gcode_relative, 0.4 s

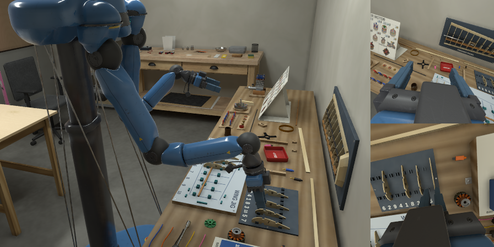R 597 -320 93, 25 -6 -97, -27 -96 0, 14. L 467 330 310, 94 0 -34, 0 -100 0, 94. Base. Camera 403 -1171 752, -7 92 -40, 100 6 -2

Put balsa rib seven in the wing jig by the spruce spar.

T1 G91 G1 X7.2 Y-7.7 Z-17.3
